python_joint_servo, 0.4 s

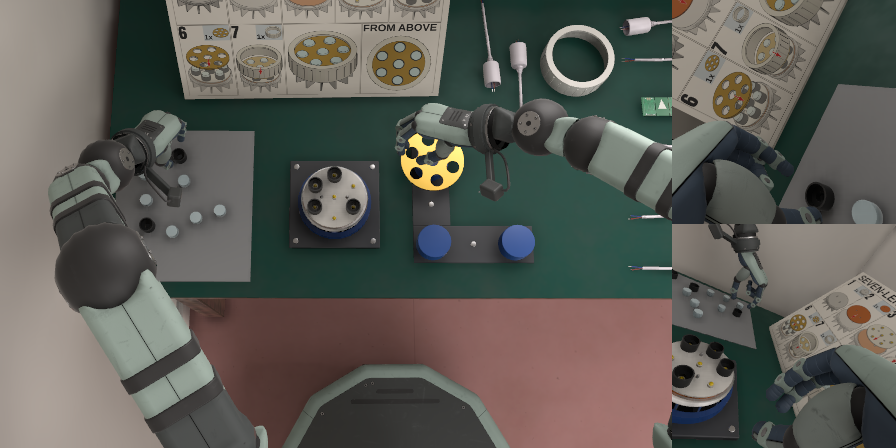R joints 116 19 38 90 -8 -19 -50, 534 20 131, -16 33 -93, 56 81 19, 17, tips 12 25 104, 20 55 105, 5 55 105, -9 34 55. L joints 120 26 -19 81 -32 -9 -39, 570 384 47, -1 0 -100, -94 35 1, 20, tips 12 -17 105, 13 -61 105, 5 -37 62, -8 -33 55. Torso joints 662. Base. Camera 202 140 1106, 23 -1 -97, -1 -100 1
right.servo_j([2.031, 0.327, 0.656, 1.572, -0.146, -0.329, -0.867])
right.gripper.move(0.017)
right.move_thumb(0.012, 0.025, 0.104)
right.move_index(0.020, 0.055, 0.105)
right.move_middle(0.005, 0.055, 0.105)
right.move_ring(-0.009, 0.034, 0.055)
left.servo_j([2.102, 0.455, -0.328, 1.421, -0.560, -0.154, -0.673])
left.gripper.move(0.020)
left.move_thumb(0.012, -0.017, 0.105)
left.move_index(0.013, -0.061, 0.105)
left.move_middle(0.005, -0.037, 0.062)
left.move_ring(-0.008, -0.033, 0.055)
torso.move(0.662)
base.move(0.000, 0.000, 0.000)

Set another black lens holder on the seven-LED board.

right.gripper.move(0.018)
right.move_thumb(0.012, 0.024, 0.104)
right.move_middle(0.005, 0.054, 0.105)
left.servo_j([2.097, 0.460, -0.325, 1.410, -0.559, -0.155, -0.670])
left.move_thumb(0.012, -0.017, 0.104)
